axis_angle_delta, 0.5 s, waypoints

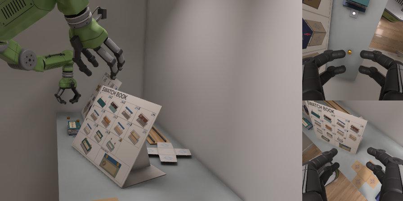R 553 -199 400, 33 52 -79, 84 -54 0, 63, tips 18 -40 147, 18 40 147, -18 40 147, -18 -40 147. L 307 607 98, 0 -1 -100, -89 -46 1, 27, tips 19 21 131, 18 -21 131, -18 -22 130, -18 21 131. Base. Camera 604 -985 496, 10 97 -22, 99 -9 6

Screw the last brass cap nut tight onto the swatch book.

right position: 0.0 0.0 0.0; gripper: 6.4; thumb: 0.0 0.0 0.0; index: 0.0 0.1 0.0; middle: 0.0 0.0 0.0; ring: 0.0 0.1 0.0
left position: -1.7 3.2 -3.0; rotation: 0.01 0.00 1.00 42.6; gripper: 2.7; thumb: 0.0 0.1 0.0; index: 0.0 -0.1 0.0; middle: 0.0 0.1 0.0; ring: 0.0 0.0 0.0
base: 0.0 0.0 0.0
